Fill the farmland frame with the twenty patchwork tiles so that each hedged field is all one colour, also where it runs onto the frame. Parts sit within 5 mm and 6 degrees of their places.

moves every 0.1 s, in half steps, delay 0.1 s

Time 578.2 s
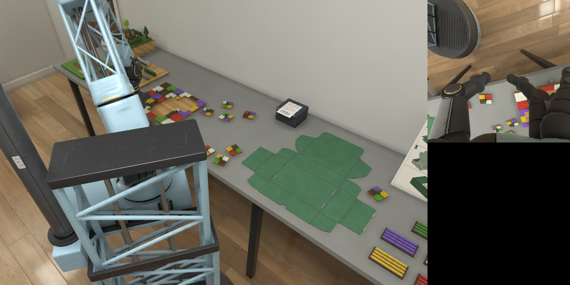C542 R418717523500600500457500590034t500470676i530625657m500527678r470624657e410547468

R631516529500554498500
R629530530500554498500
R623550527502550500500
R610564525502546500500e549554579
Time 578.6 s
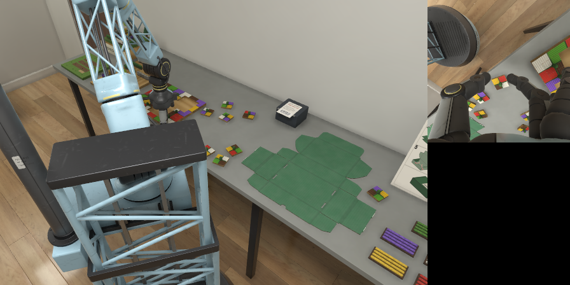C542 R445720529500600499494501600034t500470676i530625657m500527678r470624657e420551478

R584566517500534498500e539554570
R553558513500522498500e532546553
R525538504502510498500e524526530
R510520500502504500500e511512514
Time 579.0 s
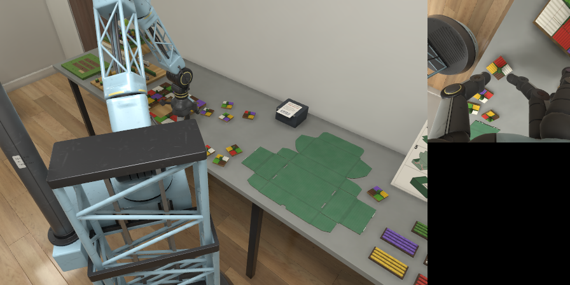C542 R463733533500600499520501598034t500470676i530625657m500527678r470624657e429561492

hold
hold
hold
R500500500
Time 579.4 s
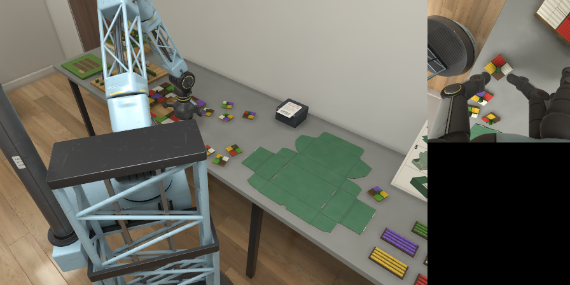C542 R464735533500600500522500598034t500470676i530625657m500527678r470624657e431563494

hold
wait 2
R498510500t500503500m500497500
R496522501500502500500t500505500m500495500
R496530499
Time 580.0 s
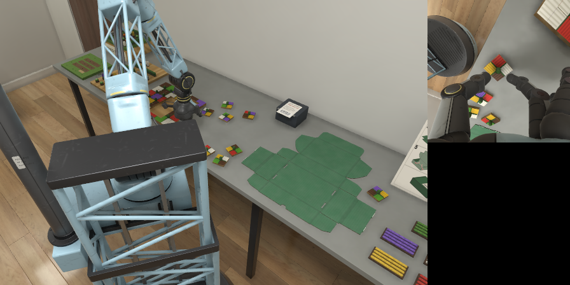C542 R464736533500600500522500598032t500472676i530625657m500526678r470624657e431563494

R496530499502502500500t500505500m500495500
R498524498t500505500m500495500
R500518500t500505500m500495500
R500510500t500505500m500495500
